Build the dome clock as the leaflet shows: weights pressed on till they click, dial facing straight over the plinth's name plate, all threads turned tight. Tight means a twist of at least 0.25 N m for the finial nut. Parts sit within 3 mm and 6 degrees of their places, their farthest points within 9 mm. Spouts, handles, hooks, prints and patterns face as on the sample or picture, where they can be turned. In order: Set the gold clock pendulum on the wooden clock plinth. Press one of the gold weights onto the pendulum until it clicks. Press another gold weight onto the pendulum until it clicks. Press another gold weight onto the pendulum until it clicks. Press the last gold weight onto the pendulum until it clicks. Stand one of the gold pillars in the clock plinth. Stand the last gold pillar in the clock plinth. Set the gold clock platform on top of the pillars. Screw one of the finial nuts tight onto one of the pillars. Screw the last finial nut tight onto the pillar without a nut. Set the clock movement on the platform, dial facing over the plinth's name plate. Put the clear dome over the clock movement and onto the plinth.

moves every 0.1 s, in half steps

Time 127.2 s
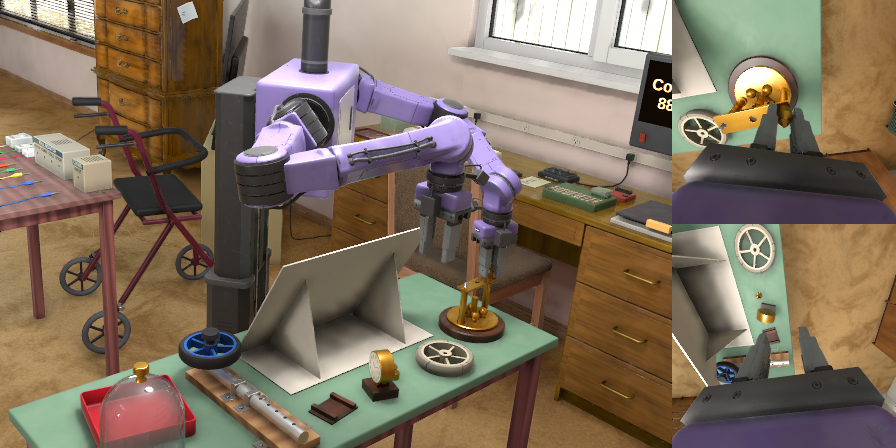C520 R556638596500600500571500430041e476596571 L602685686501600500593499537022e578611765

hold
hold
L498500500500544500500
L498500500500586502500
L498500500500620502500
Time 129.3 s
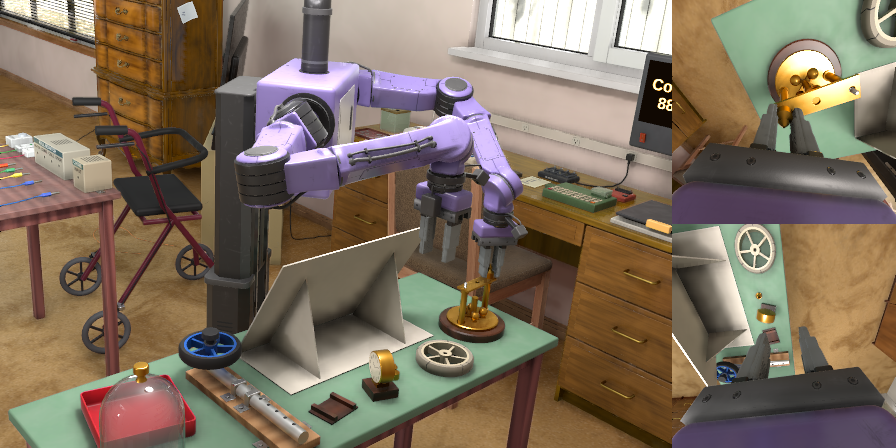C520 R556638596500600500571500430041e476596571 L602685687499600501401499486022e580596760

L498498498502632500500
L498498498502632500500
L498498498500632500500
L498498498500632500500
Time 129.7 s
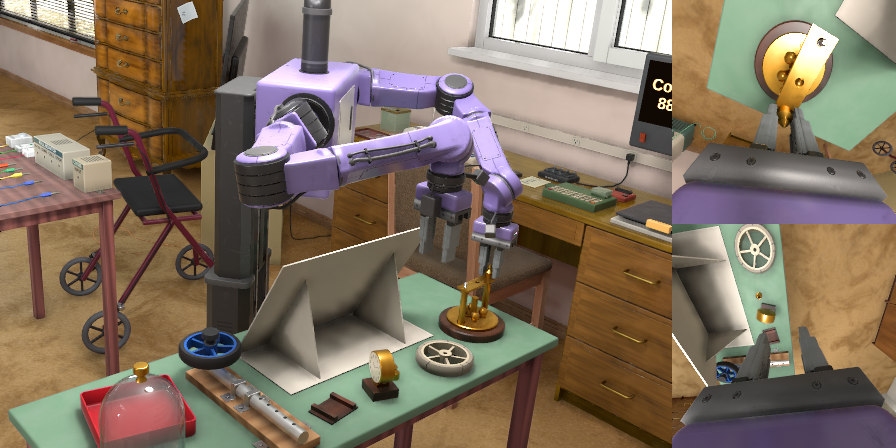C520 R556638596500600500571500430041e476596571 L602685687500600501419499559022e580594759

L498498498500632500500
L498498498500632500500
L498498498500632502500
L498498498500632502500
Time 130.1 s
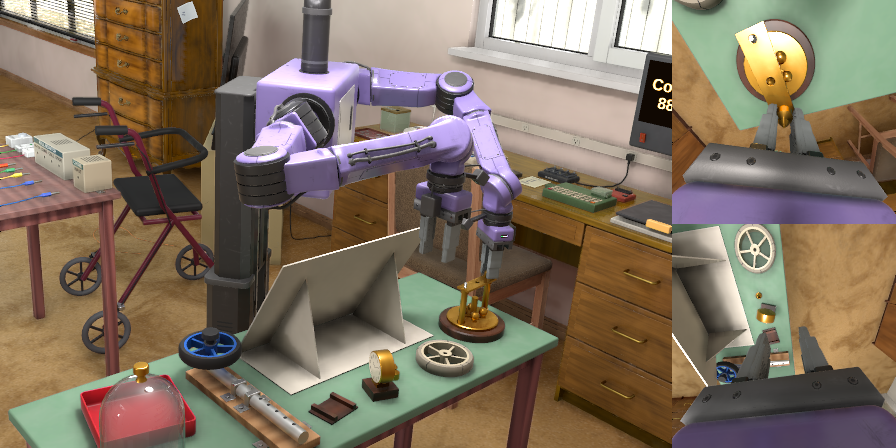C520 R556638596500600500571500430041e476596571 L602685687501600501483499599022e580592758

L498498498500632502500
L498498498502632502500
L498498500502626502500
L498498500502590502500
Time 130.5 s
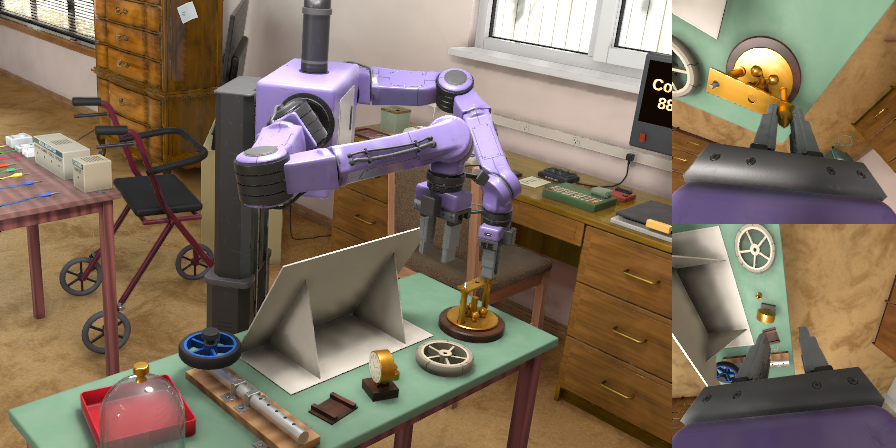C520 R556638596500600500571500430041e476596571 L602685686501600500555499583022e579591757

L498498500502548500510
L498498500502518500500
hold
L500498502500494500500
